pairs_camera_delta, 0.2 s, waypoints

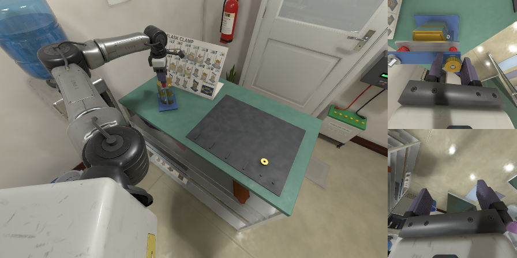R 357 520 74, 0 61 79, 12 79 -60, 94. L -153 -262 763, 0 60 80, 3 80 -60, 39. Base. Head 83 53. Camera 673, 0 -61 -80

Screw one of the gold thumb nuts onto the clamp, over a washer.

R: position x=+0 y=+0 z=+0 | L: position x=+0 y=+0 z=+0 rotation rx=-0.5 ry=-13.7 rz=-18.0 grip=-18 | base forward=+0 left=+0 turn_left=+0.0 | head pan=-0.1 tilt=+0.0
